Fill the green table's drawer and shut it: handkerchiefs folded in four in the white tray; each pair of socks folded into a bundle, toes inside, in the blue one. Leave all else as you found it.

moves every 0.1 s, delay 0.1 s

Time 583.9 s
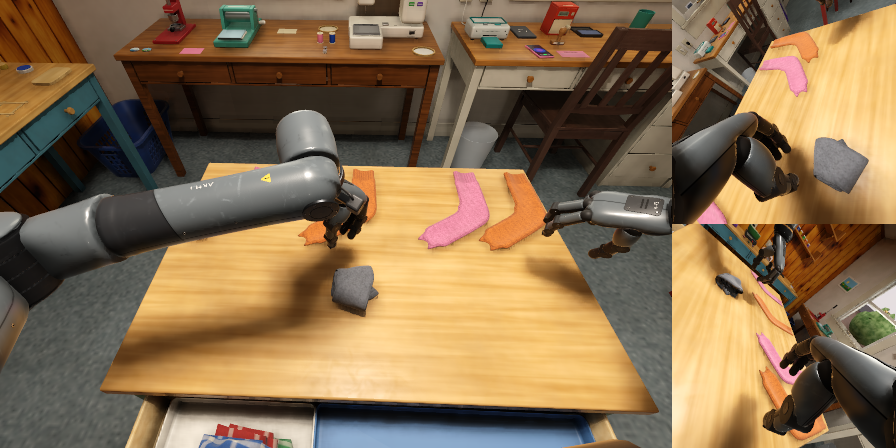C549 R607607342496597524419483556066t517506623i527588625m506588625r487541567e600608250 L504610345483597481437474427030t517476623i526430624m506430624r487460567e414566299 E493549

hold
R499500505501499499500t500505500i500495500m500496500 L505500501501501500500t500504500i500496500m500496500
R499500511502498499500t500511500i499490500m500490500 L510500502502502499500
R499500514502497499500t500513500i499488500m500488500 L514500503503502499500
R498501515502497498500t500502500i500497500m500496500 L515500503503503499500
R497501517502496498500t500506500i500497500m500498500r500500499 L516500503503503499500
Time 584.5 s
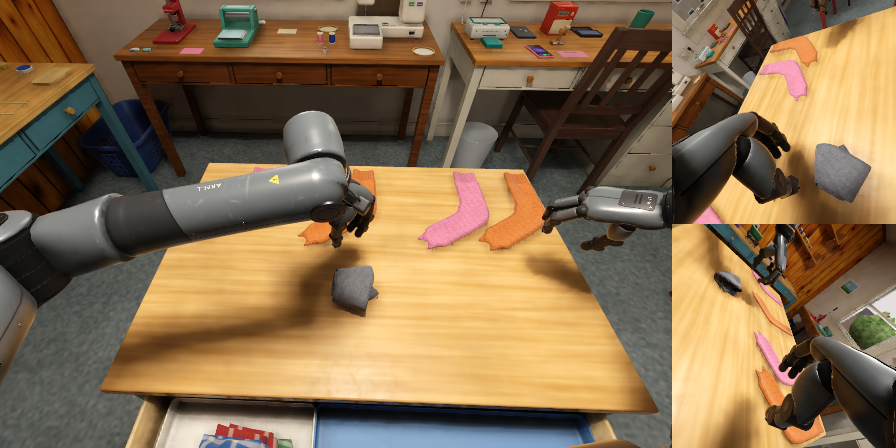C549 R607607346496596526417483553048t517514624i526579625m506579625r487541567e600607252 L508610346484597484435477428037t517480623i526426624m506426624r487460567e416566300 E493549

R497501518503496498500t500499500i500498500m500498500r500499500 L517501503504503499500
R497500519504496498500t500503500i500495500m500495500 L519501504504503499500
R496501519504496498500i500499500m500499500 L519501505504504499500
R496502520503495498500t500512498i500495499m500495498r500501498 L520501505505504499500
R495502521503495498500t500501500i500499500m500498500r500501500 L520502506505504499500
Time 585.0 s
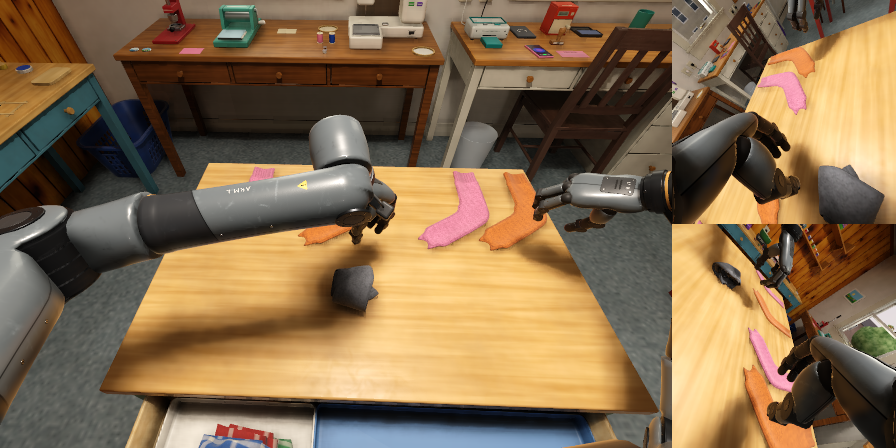C549 R605608356498595531413483546041t517517624i526574625m506575625r487540567e601605259 L517611348484598491430482431038t517480623i526426624m506426624r487460567e423567303 E493549

R495503522504495497500t500503500i500497500m500497500 L521502506505504498500
R494503522504495497500t501509498i500494499m500494499r500500498 L521502506505504498500
R494503522504495497500t500499500i500501500m500501500r500499500 L520503506505504499500
R494503522504495498500r500500501 L521503506505505499500
R494504521504495498500i500504501 L521503507505505498500
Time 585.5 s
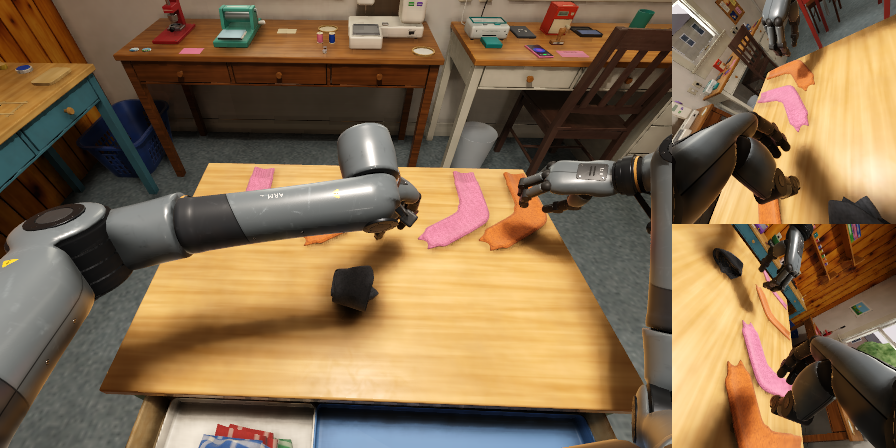C549 R602610369499593537408485535029t517525622i526571624m506571624r487540566e601602270 L530612352486599502424490435038t517480623i526426624m506426624r487460567e433568305 E493549

R493504521505494497500 L521504507505504498500
R492505521505494497500 L520505508506504498500e514499502
R492505521504495497500 L519504508506504498500
R493505521504495497500 L519504508505505498500
R493505520504495497500 L518505507505505499500
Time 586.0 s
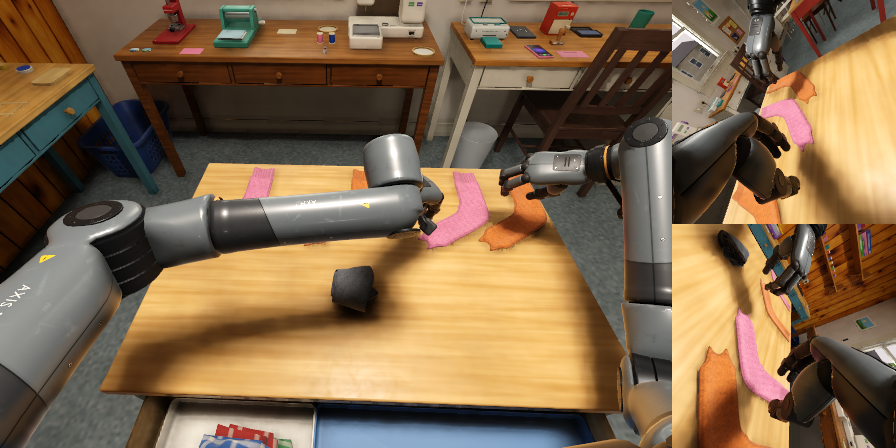C549 R598612380499590543404487525036t517521623i526573625m506573624r487541567e600600276 L540614356489599512420498441038t517480623i526426624m506426624r487460567e440568306 E493549

R493505519504495498500 L518505507505504499500
R493505519504495498500 L518505507505504498500
R492506518503496498500 L517505507504503498500
R492507517 L515506508503502499500
R492508516501499499500 L515507508
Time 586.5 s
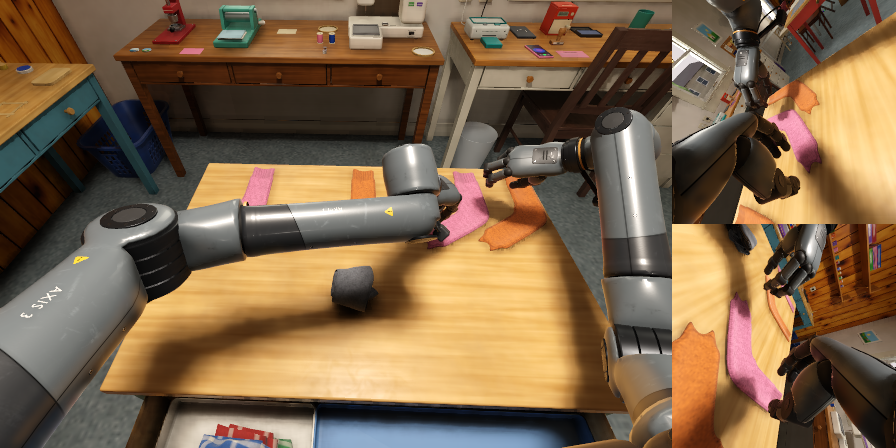C549 R595615391498587549402490515036t517521623i526573625m506573624r487541567e598597284 L550617361492598520415504447038t517480623i526426624m506426624r487460567e448569306 E493549

R492508515 L515508508501501499500
R492509514 L513509507
R492510513 L511510507
R492509512 L510510507
R493509510 L509510506
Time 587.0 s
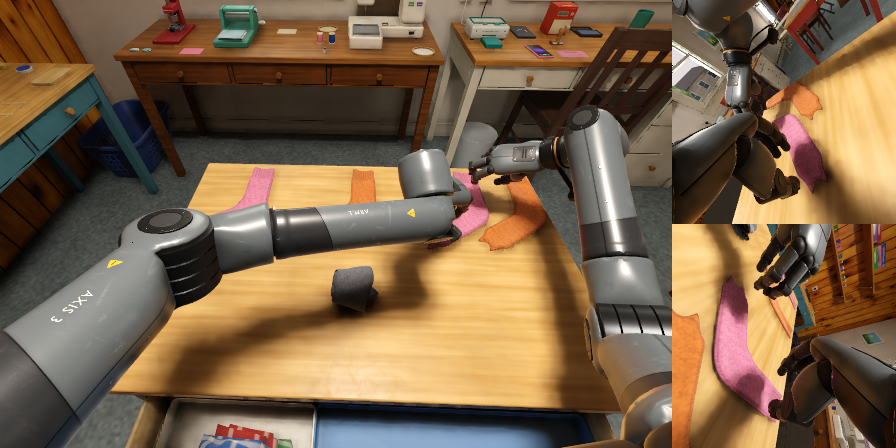C549 R591620399499587550401490514036t517521623i526573625m506573624r487541567e594594291 L557622365493597522415505448038t517480623i526426624m506426624r487460567e457570305 E493549

R494508509 L508509505e513497499
R495507507 L507507505e511495500
R496503504 L504503503e507495501
Le502499500
hold
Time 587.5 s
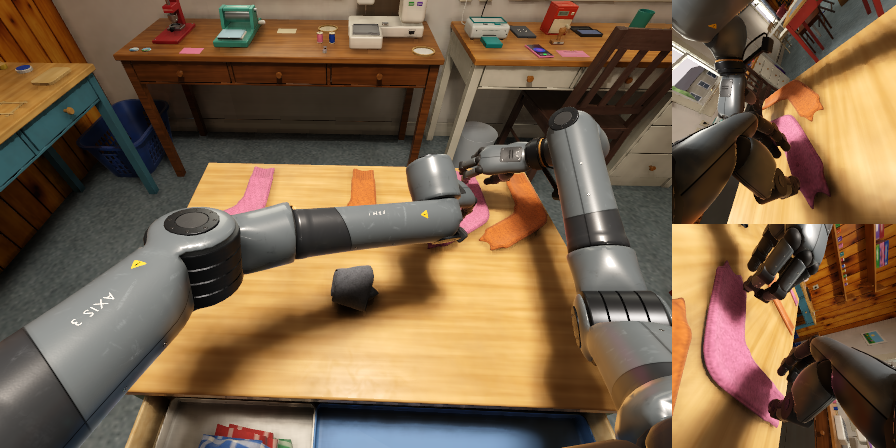C549 R588623403499587550401490514036t517521623i526573625m506573624r487541567e591593294 L561626368493597522415506448038t517480623i526426624m506426624r487460567e463568304 E493549

hold
L500500500
hold
R500500500 L499500501
R499500500 L499500501
hold
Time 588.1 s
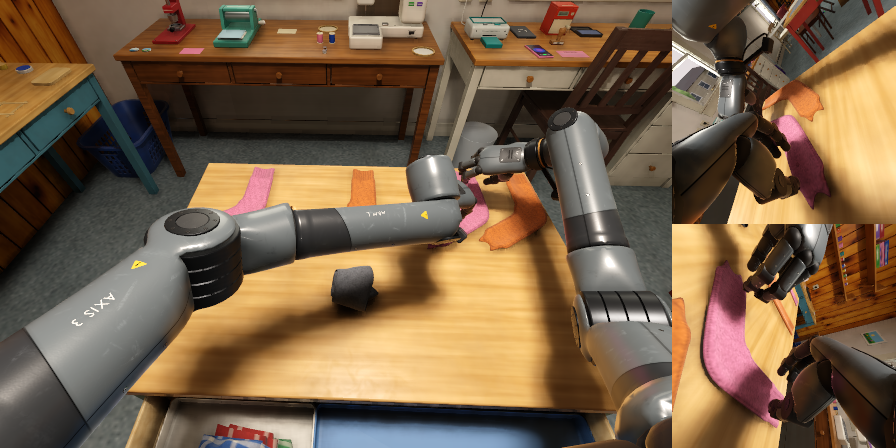C549 R588623403499587550402490514036t517521623i526573625m506573624r487541567e591593294 L561626368493597522415506448038t517480623i526426624m506426624r487460567e463569304 E493549

hold
hold
R500502500 L500502499
R500504500 L500505499e501497501
R500506500 L500507500e501495501
R500508500 L499507500e500497501
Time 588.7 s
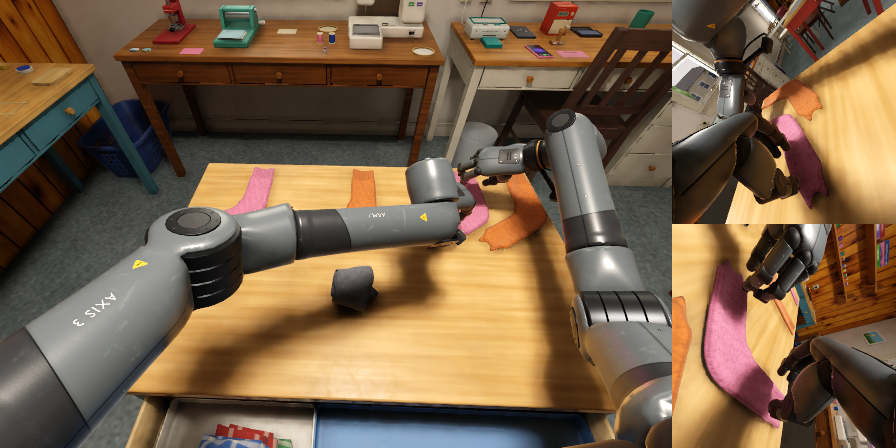C549 R587625403499587550402490514036t517521623i526573625m506573624r487541567e591593294 L561628368493597522414506448038t517480623i526426624m506426624r487460567e464568304 E493549

R500509500 L499509499e501498501
R500509500 L499509500e502497501
R500508499 L499509500e501498500
R499509499 L499509499e501499500
R499509500 L499509499e501499500
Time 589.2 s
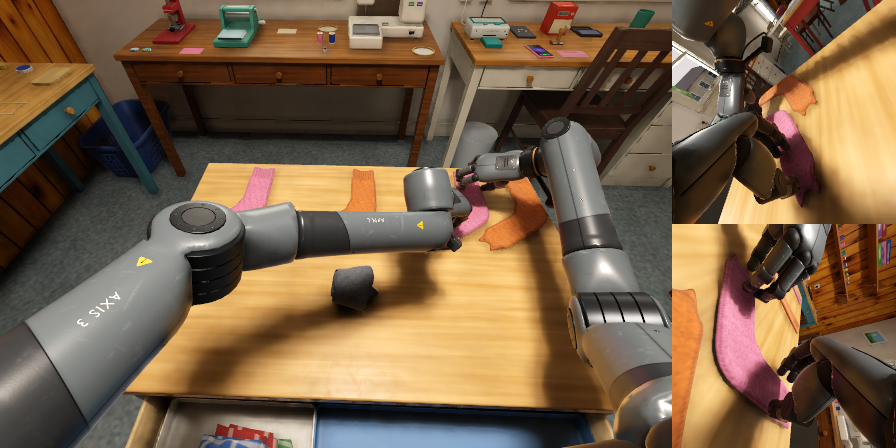C549 R587630403499587550402490514036t517521623i526573625m506573624r487541567e590594294 L561633368493597522414506449038t517480623i526426624m506426624r487460567e464567304 E493549

R500508500 L499508499e503498501
R500506500 L499507500e503497501
R500505499 L499506500e503497501
R500504500 L499507500
Lt501501501
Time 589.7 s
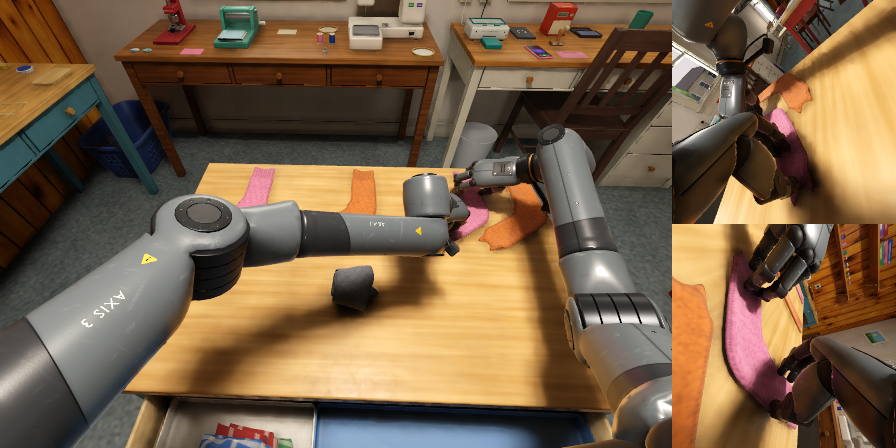C548 R588632404499587550401490514036t516521623i526573625m506573624r487541567e590595295 L561635368493597522414506449037t516480623i526426624m506426624r487460567e465565305 E493549

Rt501499501
hold
Lt502502501
Rt501502500i500496499m500498500 L500506502t502498500i500502500m500502500
Rt501505500i499494500m500496501 L501505503t501496500i500504500m500504500
L503505504m500504500
Rt501505500i500496500m500495500 L504505504i500504500m500504500
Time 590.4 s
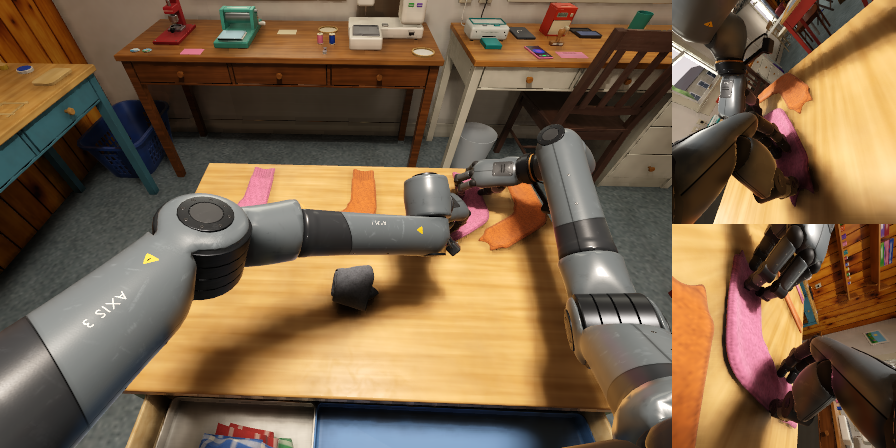C548 R588632404499587550401491514030t516523624i525568625m506570625r487541567e590595295 L561634368493597522414505448034t515479624i526429624m506429624r487460567e467565305 E493549

Rt501505500i499494500m500494500 L504505503t502495500i500504500m500504500e507499499
Rt501505500m500494500 L504505503i500504500m500504500e507495499
Rt501505500i499495500m500495500 L504505504t502494500i500504500m500504500e508496499
Rt500505500i499494500m500494500 L503505503t502494500i500504500m500504500
Rt500505500i499493500m500494500 L503505503t502493500i500503500m500504500
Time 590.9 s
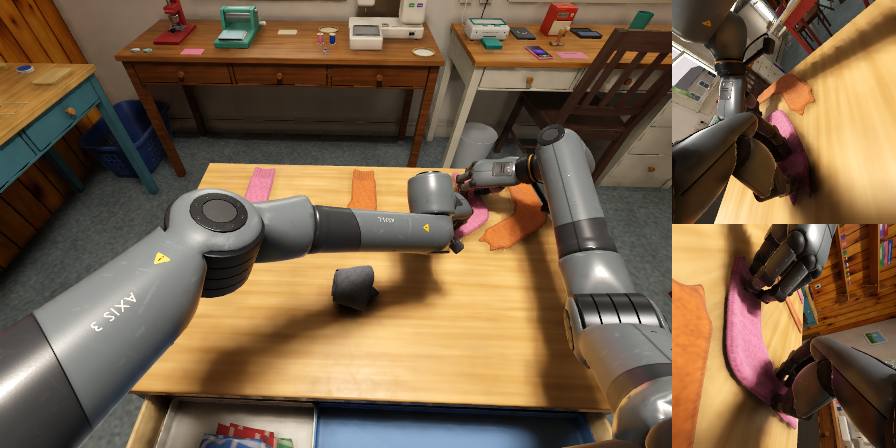C548 R587632404498586550402490514016t517530624i525564625m506562625r487541567e590595295 L563634369493597522414506448026t515477624i525435624m506435624r487460567e470562305 E493549

Rt500505500i499492500m500494500 Li500504500m500504500
Rt500505500i499491499m500494500 L503505502t502493499i500504500m500504500
Rt500505500i499490499m500494500 Lt502492499m500504500
Rt500506500i499490499m500494500 Li500504500m500504500
Rt500506500i499491498m500494500 Li500504500m500505500
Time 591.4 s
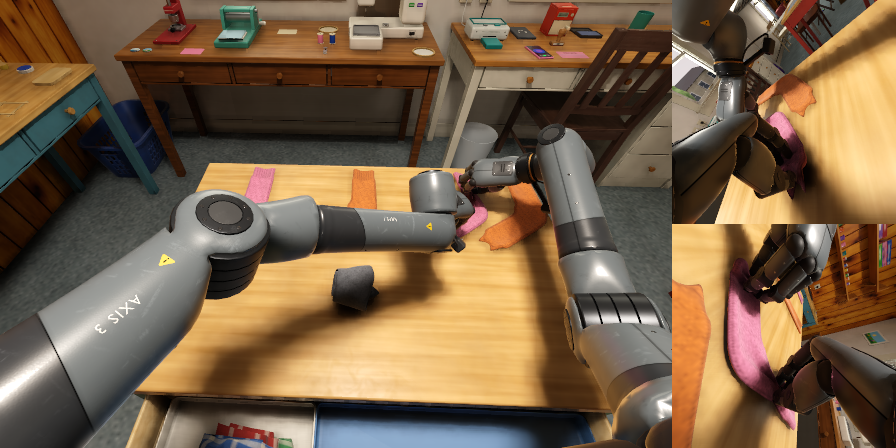C548 R587632404498586550402490514002t517536624i524556626m506554625r487541567e590595295 L564634370493597522414506449014t516471623i525440624m506441624r487460567e471562304 E493549

Rt500506499m500494499 Lt501496500m500505500
Rt500508499 Li500504500m500505500
Rt501506499i500495499m500498499 Lt500497500i500499500m500505500
Rt502513496i499491497m500495497r500500498 Lt500496500m500505500
Rt503522492i499486495m500491495r500500497 Lt500496500m500505500
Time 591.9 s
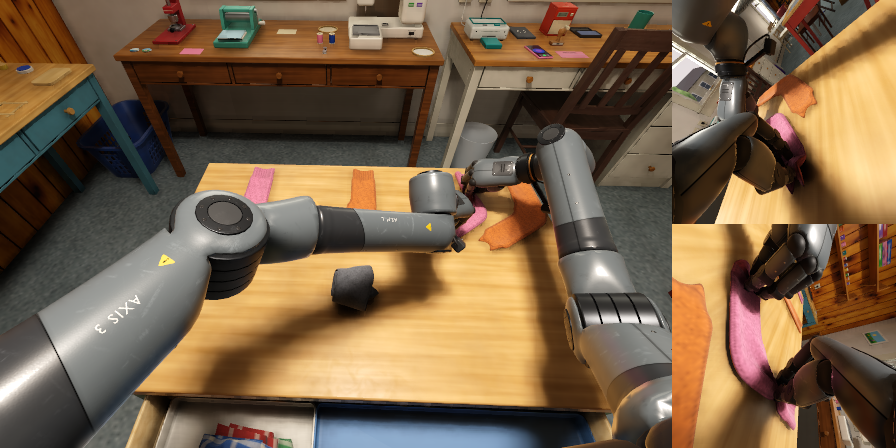C548 R587632404498586550402490514000t516539625i524553626m506548624r487541567e590595294 L564634370494597523415507449004t516465623i525442624m506449625r487460567e471563304 E493549

R501503501499500500500t504528488i499483493m500488493 L499504501t500496500m500504500
Rm500491495r500500497 Lt500496500
Rr500500497 Lt500495500
Rt504525489r500500497 Lt501495500
Rr500500497 Lt501494500
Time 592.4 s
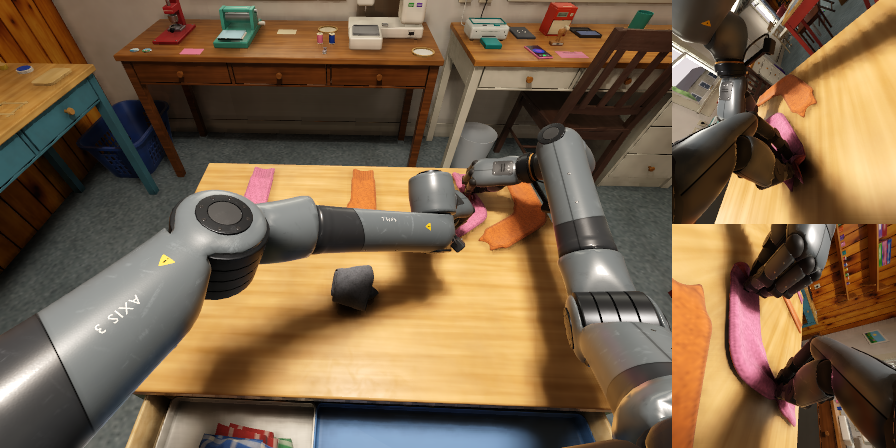C548 R587632404498587550402490514000t516541624i524554626m506543622r487541562e590594295 L564634370494597522414506449000t516462624i525441624m506450626r487460567e471562304 E493549

R500500500r500500497 L499501501t501493499
R500497501 L500498501t501492499
R501493501t503522491i499484494m500494497r500501497 L500494501t501489496i500504499m500507497r500499499
R501489500t502515495i499487496m500498499 L500489499t502484494i499508498m500509495r500500497
R500487499t502512495i499489496m500499499 L500486499t501489495i499506498m500507496
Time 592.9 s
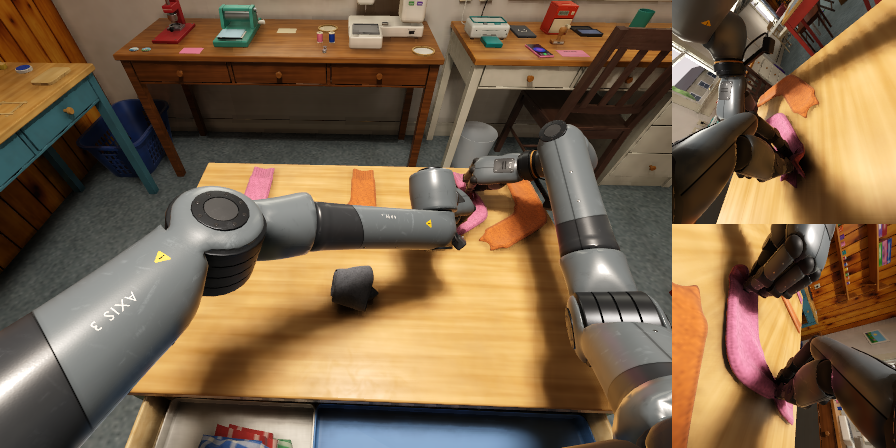C549 R587629403498587549402490514000t516541624i524553626m506543623r487542558e590594294 L563632370493597522415506448000t517456624i525441625m506453625r487460566e469561304 E493549

R500486499t502513495r500501499 L500486499t501490496r500500497
R500487500t502514495 L500486500m500505497r500500497
R500487501 L500486500r500500497
R500486501 L500487499r500500497
R500486500 L500487499r500500497
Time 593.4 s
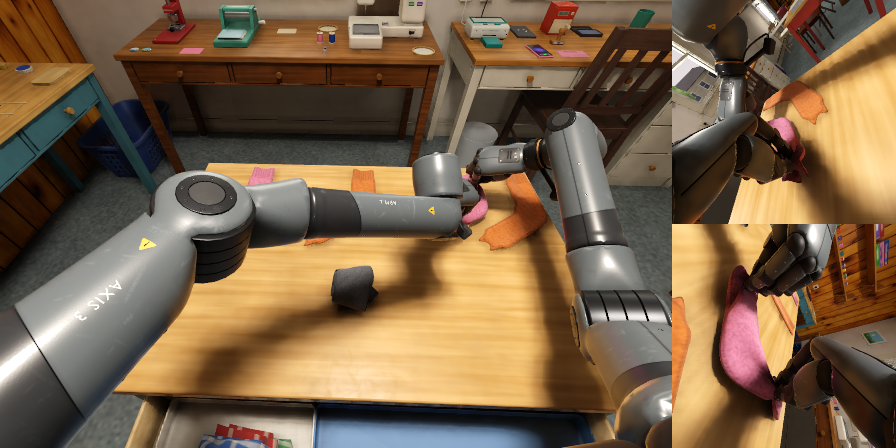C549 R587622403499587549402490514000t516539624i524552625m506544622r486542557e591593294 L564625369493597522414506449000t517456623i525441624m506453624r487460561e468557306 E493549

R500487499 L500487500
R500489500 L500488500r500499497
R500491500 L500490500
R499492500 L500492500
R499495500 Lr500499499
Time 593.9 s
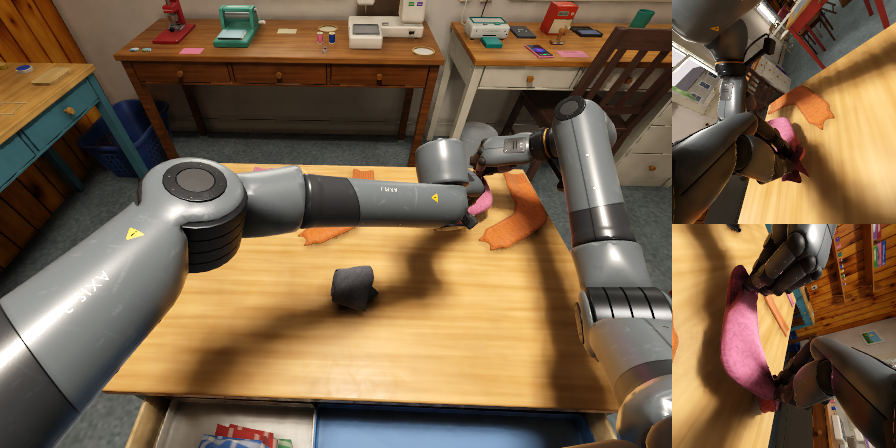C549 R587617403499587549402490515000t516539624i524552625m506544622r486542557e592592295 L564619370493597522415506448000t517456623i525441624m506453624r487459557e467554306 E493549

R500498500 Lr500498499
hold
hold
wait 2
R494497500501500500500 L493497499
R487495500502500500500 L487494499e485492505
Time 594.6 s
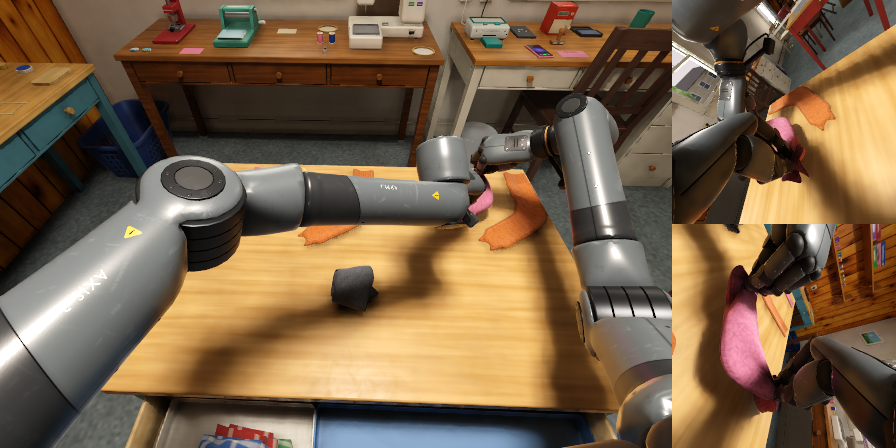C549 R587616403498587550402490514000t516539624i524552625m506544622r486542557e592592295 L563618369493597522414506449000t517456623i525441624m506453624r486457556e465554307 E493549

R483493499502500500500 L482492500
R481492499502500500500 L481491500
R480492500502500500500e492509498 L480492500
R479492501503500500500 L479492500
R477491501503500500500 L477491500
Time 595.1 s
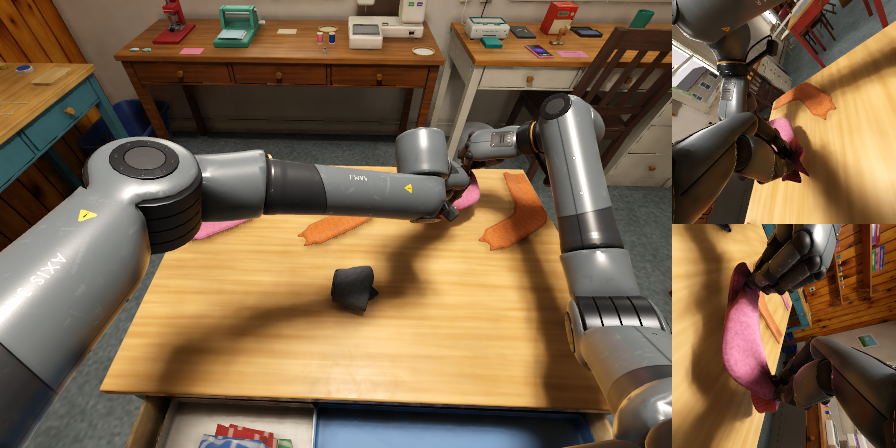C549 R577612403498585553402489514000t516539624i524552625m506544622r486542557e590595293 L554614370493597523414506449000t517456623i525441624m506453624r486457556e456550309 E493549

R476491500503500500500 L476491500
R475493501503500500500 L475493501e477492501
R474495501503500500500 L474495502e478491501
R474498502503501500500 L473497502
R473499502502502500500 L472499502499502501500
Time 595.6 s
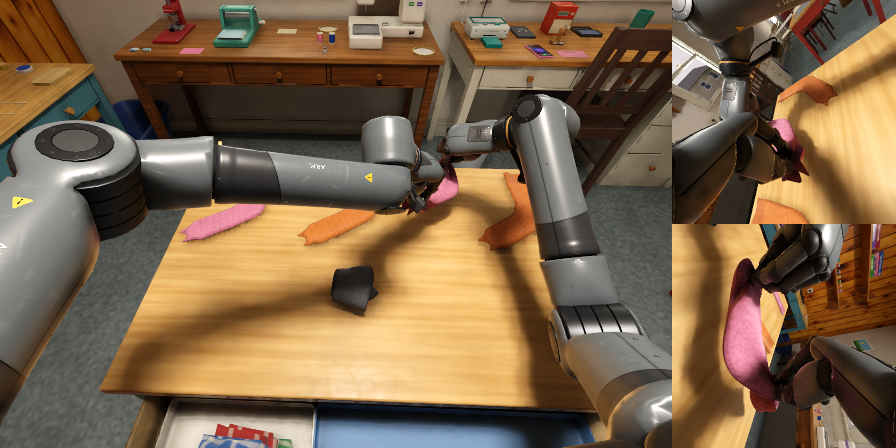C549 R563608404499581558402489514000t516539624i524552625m506544622r486542557e585599292 L539610370493597522415506448000t517456623i525441624m506453624r486457556e440546310 E493549

R472499503501503500500 L472499503500503500500
R472499503501503499500 L471499504500504500500
R472501504501504499500 L470500505500504500500
R472500505501504500500 L470500505499504500500
R472500505501504500500 L470500506499504500500
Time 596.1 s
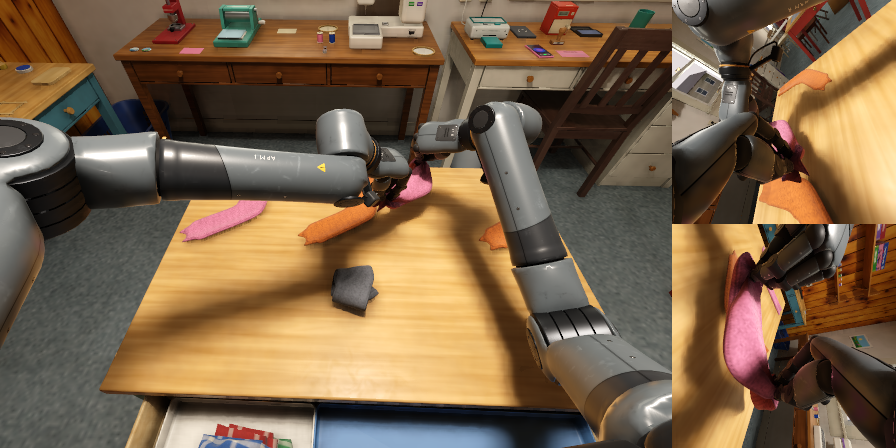C549 R550608405503580559403489520000t516539624i524552625m506544622r486542557e580602292 L525610372495597523411506454000t517456623i525441624m506453624r486457556e430544308 E493549

R473501505501504500500 L470500508500504500500e482490494
R473501506502504500500 L470500509500504501500e484490494
R474500507502504499500 L470500510500504501500e485493494
R474500507501504499500 L470500511500504500500
R474501507501504500500 L470500511500504500500
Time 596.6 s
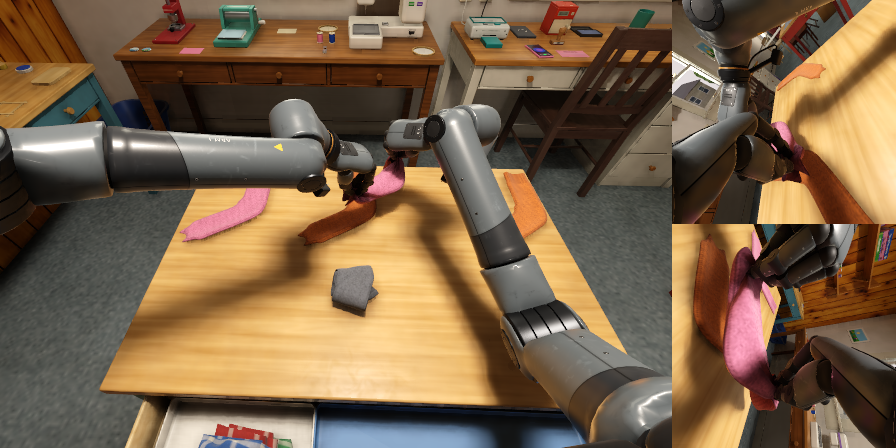C549 R534608409508579561404489527000t516539624i524552625m506544622r486542557e571603295 L507611378496597523408506462000t517456623i525441624m506453624r486457556e418541304 E493549

R475501507501503500500 L471500511499503500500
R476501508501503500500 L472501512499503500500
R478501508501504500500 L473500513500504500500
R478501508501504500500 L473501513500504501500
R479502507501503500500 L474500513500503501500
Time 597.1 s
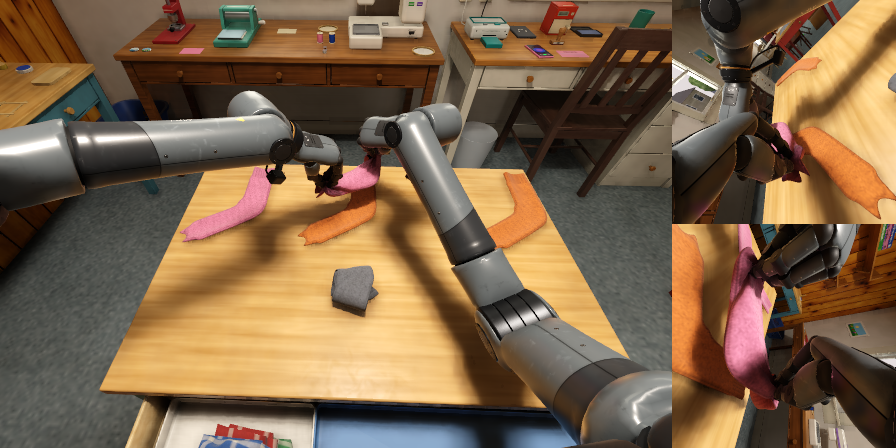C549 R522609413512578561406488533000t516539624i524552625m506544622r486542557e564602297 L493611383498597523406506467000t517456623i525441624m506453624r486457556e413542302 E493549

R480501508501503500500 L476500513500503500500
R482501507501503499500 L478500513500503500500
R483500507501503499500e494493507 L479501513500503500500
R485501507501503500500e496493507 L481501512500503500500
R486501507e493494506 L482501511
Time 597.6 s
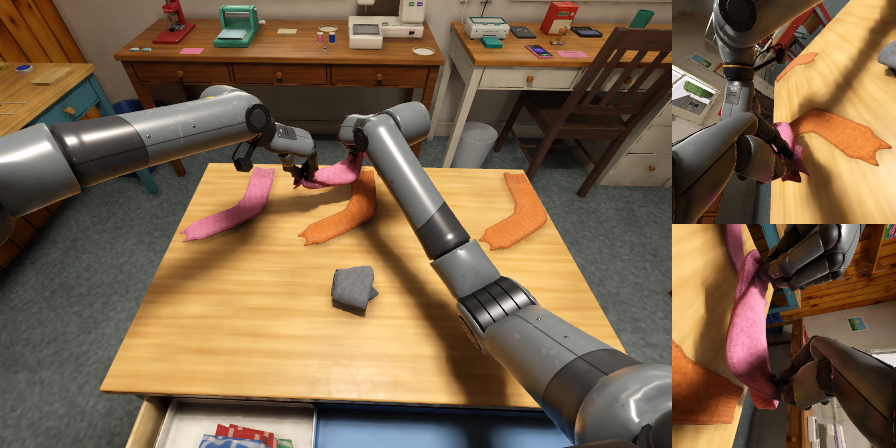C549 R513610417516577561408489538000t516539624i524552625m506544622r486542557e558600301 L481612390500597523404506473000t518456623i525441624m506453624r486457556e412547301 E493549

R487502505501502500500e493496506 L484500510500502501500
R489500505e496495505 L486500509
R494500503e498496504 L492500505500501500500
Re500499501
hold
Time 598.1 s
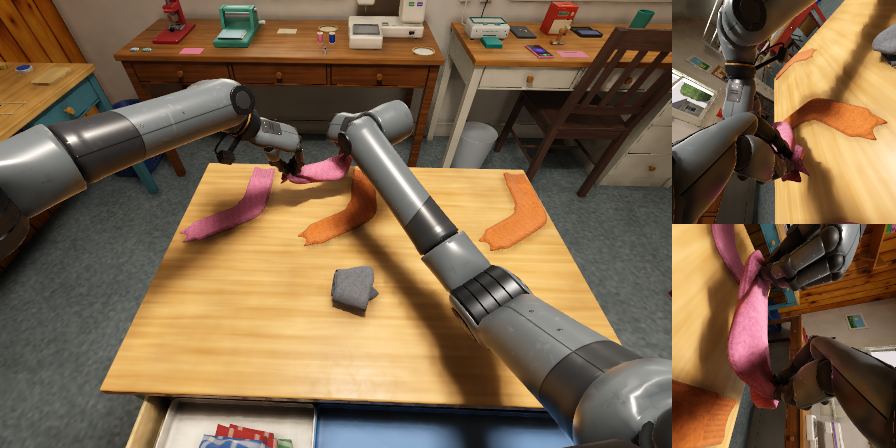C549 R507610420517577562409488540000t516539624i524552625m506544622r486542557e556597303 L475612394500597523403506476000t518456623i525441624m506453624r486457556e413549301 E493549

hold
hold
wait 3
L499499499
hold
R500499500500501500500 L500500500
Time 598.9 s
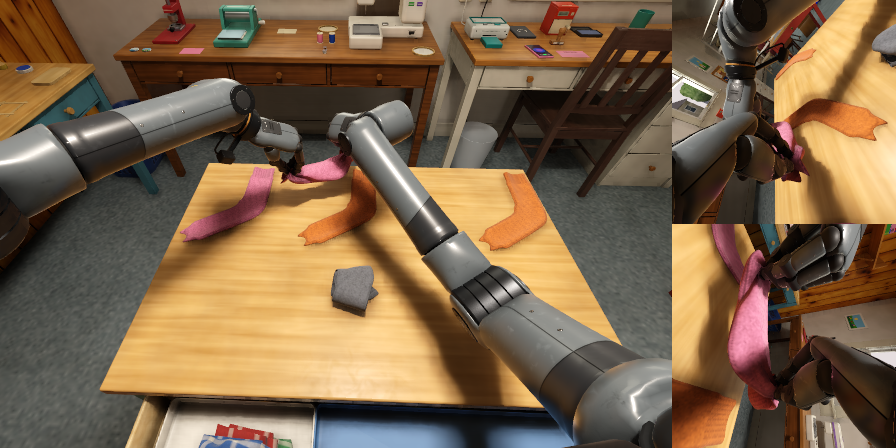C549 R507610420517577562409488540000t516539624i524552625m506544622r486542557e556597303 L474612394500597523403506475000t518456623i525441624m506453624r486457556e412549301 E493549

hold
R500500500 B500500505
B500500518
R498500500 L499500499 B500500537
L497500499 B500500554
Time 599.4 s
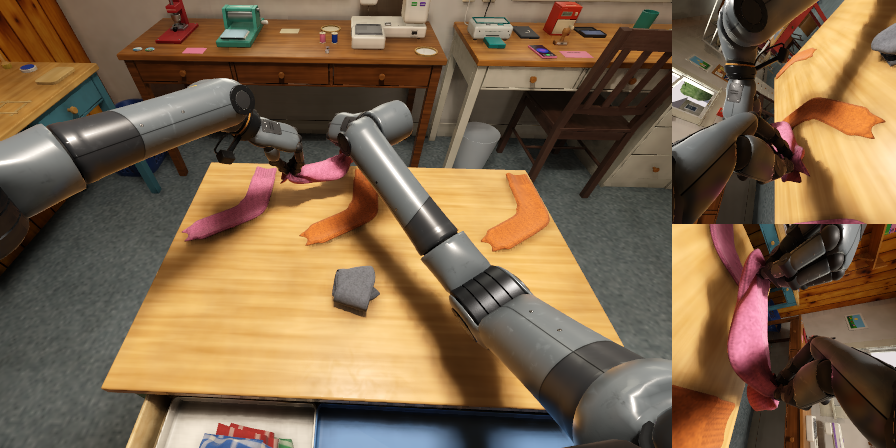C549 R507610420518577562410488541000t516539624i524552625m506544622r486542557e553597304 L474612394500597523403505476000t518456623i525441624m506453624r486457556e411549299 E493549

R496499499 L495500499 B500500563
R497499499 B500500565
B500500560
B500500550
R502500500 L502499500 B500500534
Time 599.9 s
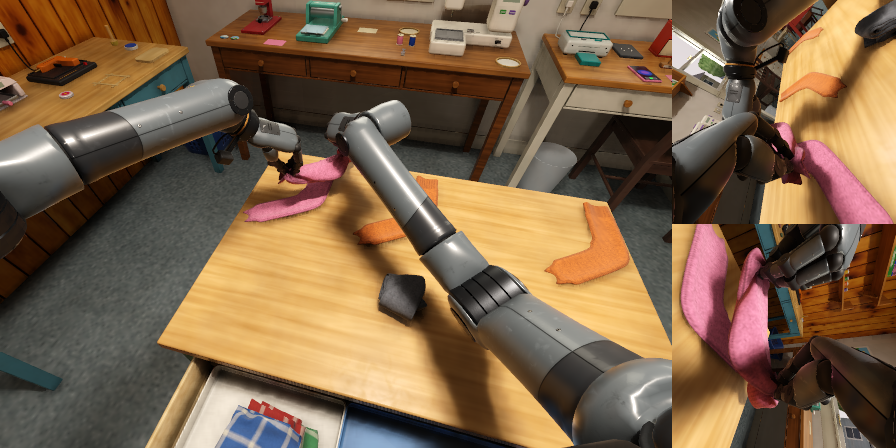C549 R507610420518577562410488541000t516539624i524552625m506544622r486542557e554597304 L474612394500597523403506476000t517456623i525441624m506453624r486457556e411549299 E493549

R502500500 B500500515
R504500500 L503500500
hold
hold
hold
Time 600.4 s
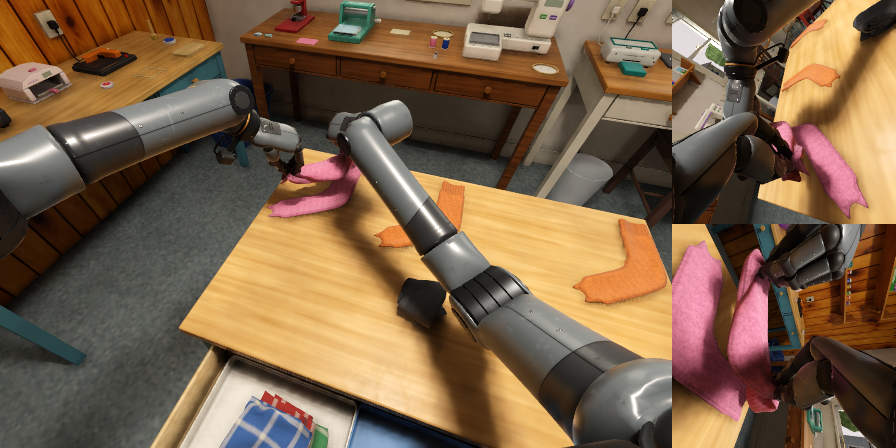C549 R507610420518577562410488541000t516539624i524552625m506544622r486542557e555597303 L474612394500597523403506476000t517456623i525441624m506453624r486457556e412549301 E493549

hold
hold
hold
hold
hold
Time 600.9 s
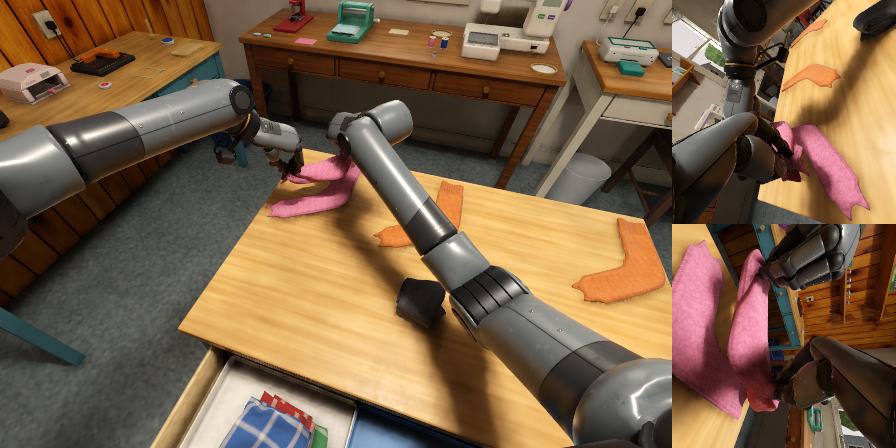C549 R507610420518577562410488541000t516539624i524552625m506544622r486542557e555597303 L474612394500597523403506476000t517456623i525441624m506453624r486457556e412549301 E493549

R500502501501500500500 L500502501
R502504503 L501505502
R503507503502500499500 L502507503
R502507503 L502507503
R501508502502500499500 L502508502
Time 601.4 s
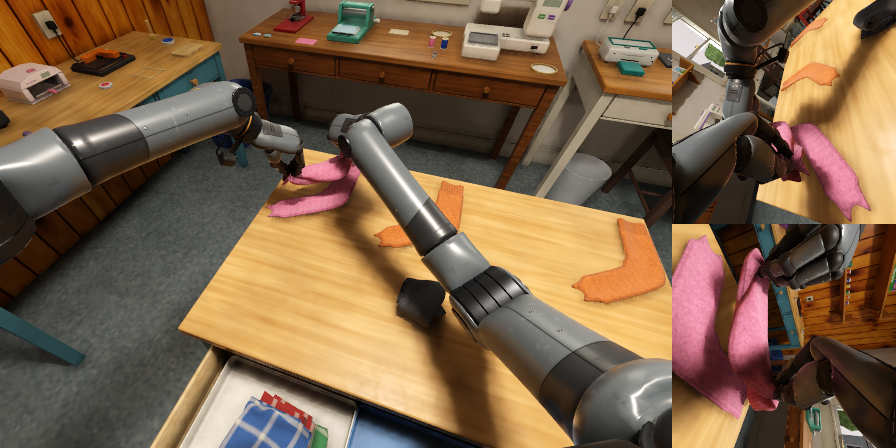C549 R508611421518575563410488541000t516539624i524552625m506544622r486542557e556597303 L475614395500597523403506475000t517456623i525441624m506453624r486457556e414551302 E493549

R501508502503500499500 L502508502
R502509501 L501509501
R501509500 L501509500
R500509498 L500509498
R499509495499500500500 L500509496
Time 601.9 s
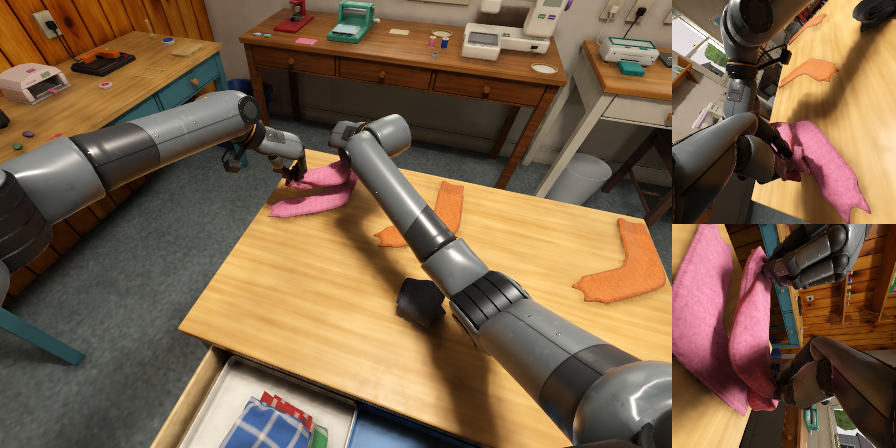C549 R509616422519573565409487541000t516539624i524552625m506544622r486542557e556599302 L476618396500597523403506476000t517456623i525441624m506453624r486457556e416553302 E493549

R499509493498500501500 L499509493
R499509492498500501500e506503497 L498509492
R499509492498500501500e509502498 L498509492
R499509493497500501500e507502498 L499509492
R498509494497500501500e503501499 L499509493
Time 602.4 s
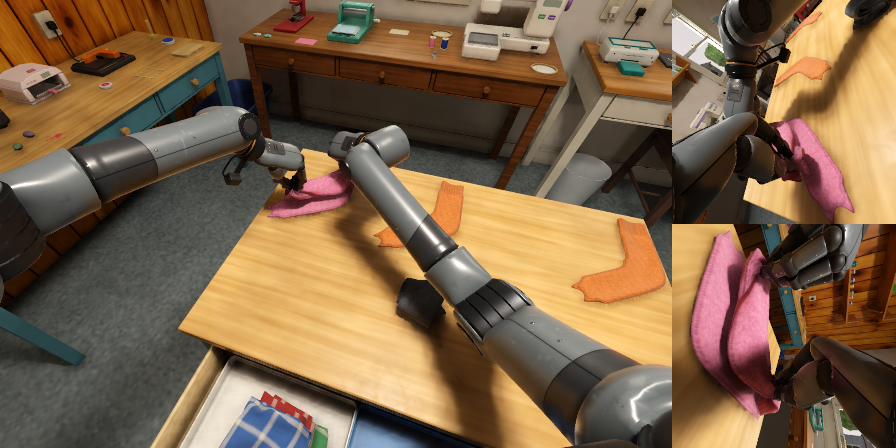C549 R508622418518576563410488541000t516539624i524552625m506544622r486542557e558601300 L475624392500597523403506476000t517456623i525441624m506453624r486457556e412555301 E493549

R498509495496500501500e501501499 L498509495
R499508496496500501500 L498509496
R499508497496499502500 L498509497
R498508497495499502500 L498508498
R499507498495500501500 L498507498
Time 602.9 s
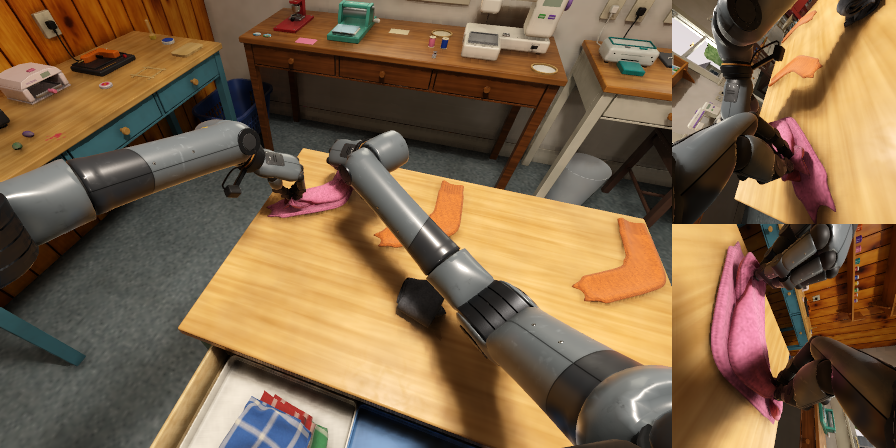C549 R507626415516580558410488541000t516539624i524552625m506544622r486542557e558601300 L474628390500597523403506476000t517456623i525441624m506453624r486457556e411557300 E493549

R498506498496500501500 L498507498
R498505498497500501500 L497507498e499500499
R498505499497500501500 L497506499
R499504499497500501500 L498504500
R500503500 L499503499
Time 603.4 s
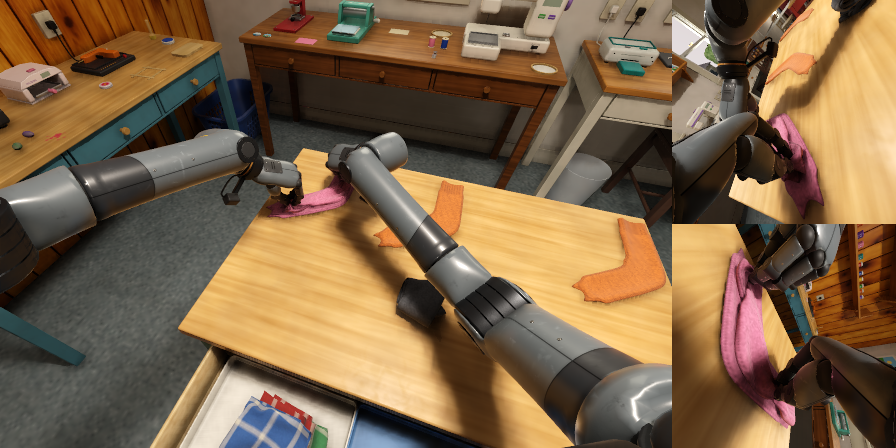C549 R506630414514585551410490542000t516539624i524552625m506544622r486542557e557600301 L473632389500597523403506476000t517456623i525441624m506453624r486457556e411558299 E493549

hold
L500500500
hold
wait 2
R501500499
L501500500
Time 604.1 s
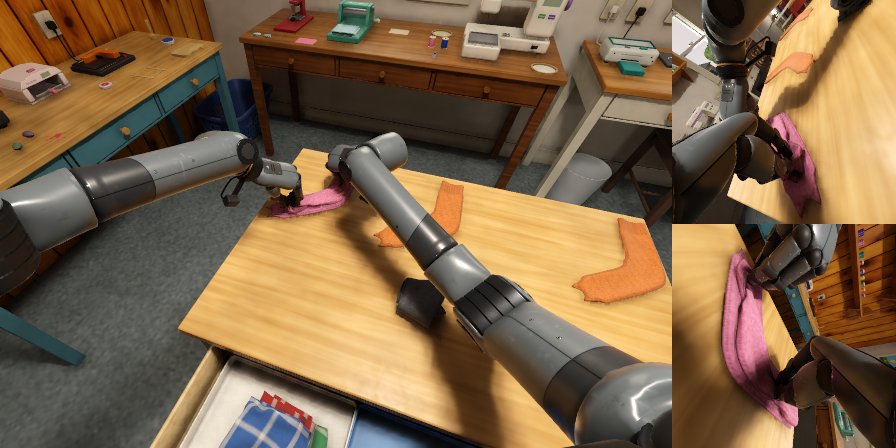C549 R506630414514585551410490542000t516539624i524552625m506544622r486542557e557600301 L473633389500597523403506476000t517456623i525441624m506453624r486457556e411559299 E493549

hold
hold
hold
Rt502511497i499493498m500502501 L497499499t500493497i500503499m500502498r500500501
Rt501498499i501506501m500515503r500499504 L495499499t500506500i500495500m500489500r500502504
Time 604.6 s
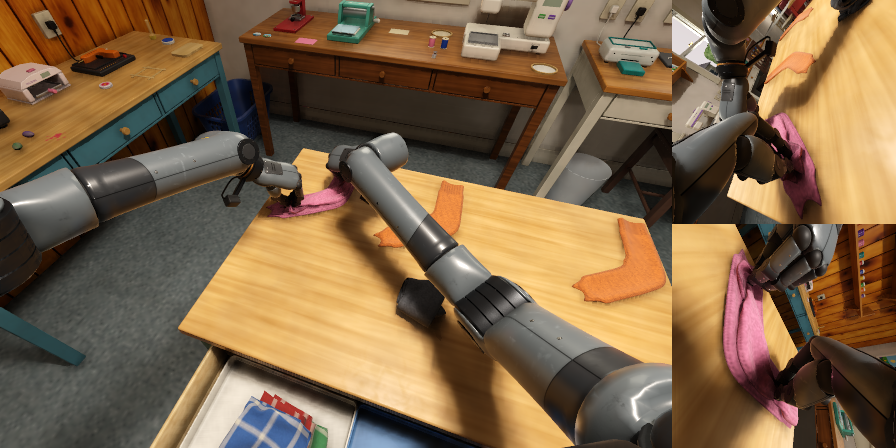C549 R506630414514585551410490542000t516540624i524552625m506544622r486542557e557600301 L473633389500597523403506476000t517456623i525441624m506453624r486457556e411558299 E493549

Rt500481500i502519501m500528503r500500507 L495500499t499521501i501486500m500478501r500503509
Rt501479500i502521500m500531502r500498509 L497500499t499524501i502484500m500475502r500501507
Rt500478500i502520499 L497500499t499521500m500480500r500500506
Rt500489499i501511498 L497500499m500490499r500500503
L497500499
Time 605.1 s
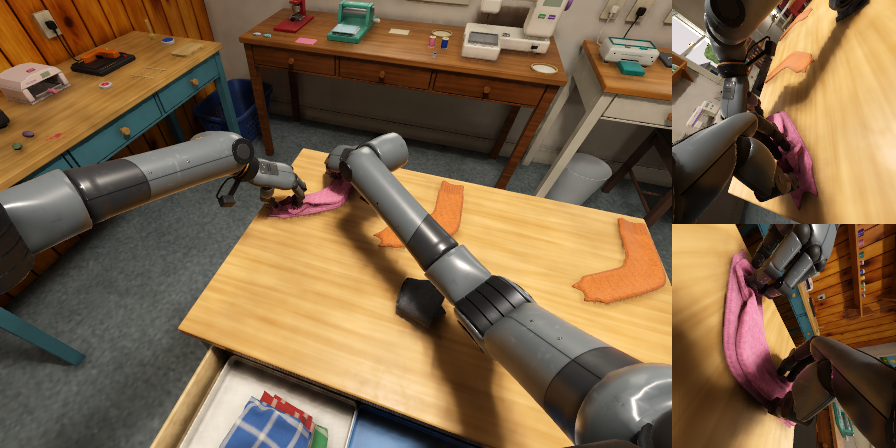C549 R506630414514585550410490542043t517517624i526576625m506577625r487540566e557600301 L470633389500597523403506476040t517481624i526425624m506425625r487459566e409559298 E493549

L497499499
L497500499
L498500499
hold
hold
R500498500 L500499500
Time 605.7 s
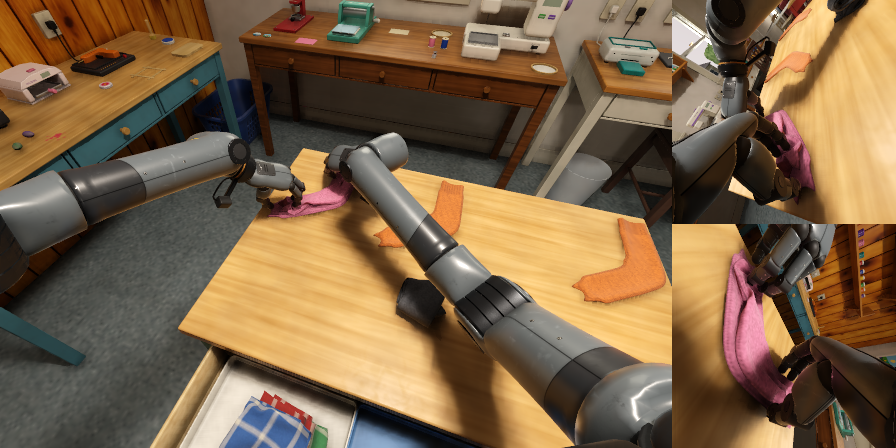C549 R506630414514585551410490542045t517516623i526578624m506577625r487540566e557600301 L469633388500597523403506476042t516482623i526424624m506424624r487460567e409559298 E493549

R500497500 L500498500
R500493500 L500495500
R500490500 L500493500
R500487500 L500492499
R500486500 L500491499
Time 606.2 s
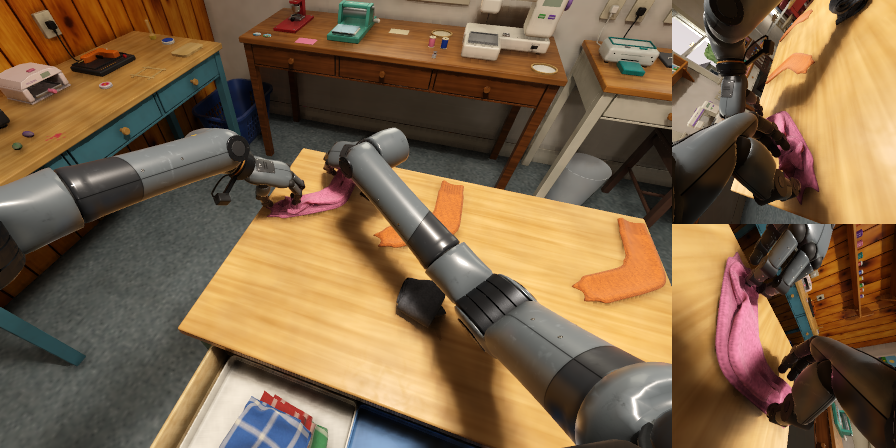C549 R506627414514585551410490542045t517516623i526578624m506577625r487540566e558599301 L469630388500597523403506476042t516482623i526424624m506424624r487460567e408558298 E493549

R500484500 L500492500
R500484500 L500495500
R500489500 L500498500
hold
hold
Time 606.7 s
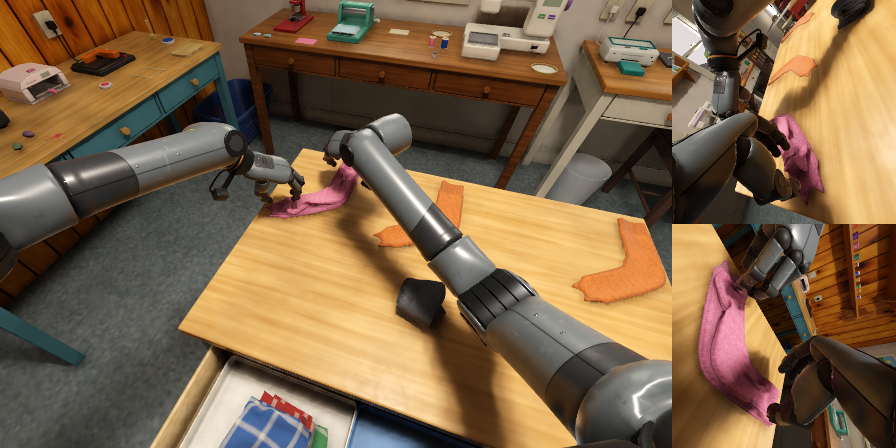C549 R506620414514585551410490542045t517516623i526578624m506577625r487540566e558598303 L469628388500597523403506476042t516482623i526424624m506424624r487460567e407556297 E493549

hold
R504494496 L500502500t500502500i500498500m500498500
R509488492 L501503500499500500500
R512484489 L501505501498500499500
R513484487 L501505501497500499500
R514486486 L501507501497500499500
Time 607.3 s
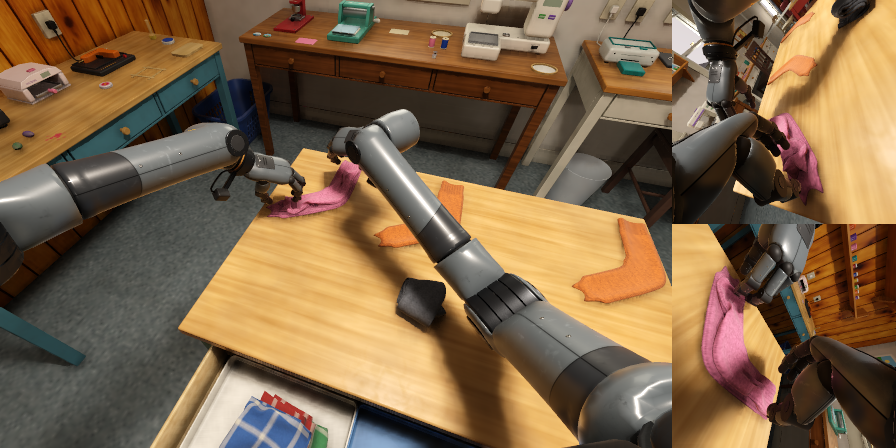C549 R509616411514585551410490542045t517516623i526578624m506577625r487540566e562599301 L470629389500598522403506475045t516484623i526423624m506422624r487460567e409557298 E493549

R516488484499501501500 L501506501497500499500
R517491482498501502500 L501507501497500499500
R518495480497501502500 L502507502497500499500
R519496479496502503500 L501507502497500499500
R519496477495502503500 L501506501497500499500
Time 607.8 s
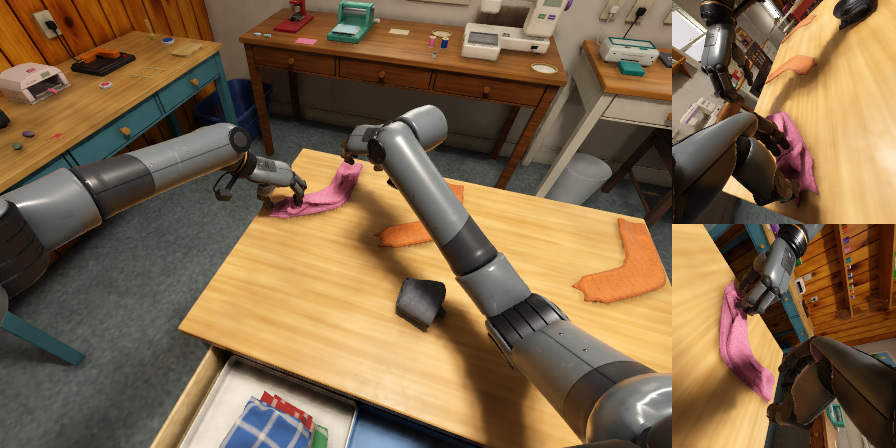C549 R519611401512587548411489544045t517516623i526578624m506577625r487540566e570604294 L470633389503599515403506475045t516484623i526423624m506422624r487460567e414561300 E493549

R520496476495502503500 L500505500
R519496474495501503500 L501504501499500500500
R520496473495501503500e510508482 L500503501499500500500
R521497473495502503500
R520498472494502503500
